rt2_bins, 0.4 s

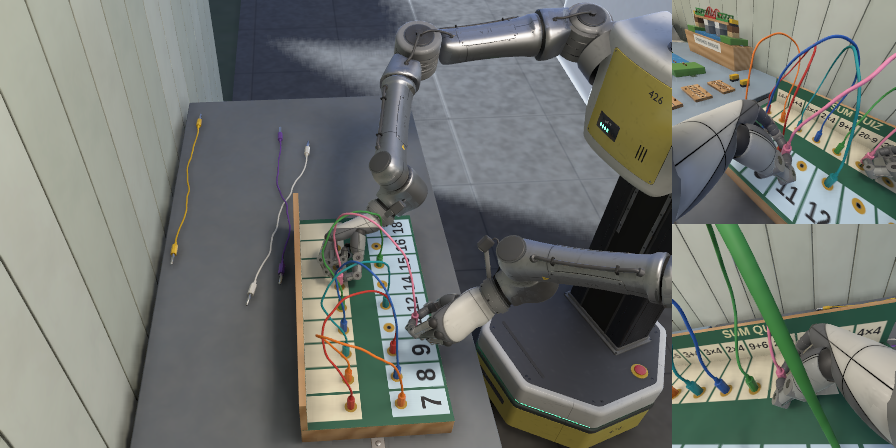R 791 2 70, 38 59 -71, 84 -55 0, 1, tips 17 37 123, 19 61 123, 7 49 68, -11 46 60. L 710 176 106, 37 -60 -71, -85 -53 0, 2, tips 17 -37 122, 19 -62 124, 7 -48 70, -11 -45 62. Base. Camera 1111 765 1056, -27 -65 -71, -93 38 0

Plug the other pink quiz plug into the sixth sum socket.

0 128 128 128 128 128 128 255 127 123 130 127 133 132 128 128 128 128 128 128 128 128 128 128 128 128 255 128 128 128 128 128 128 128 128 128 128 128 128 128 128 128
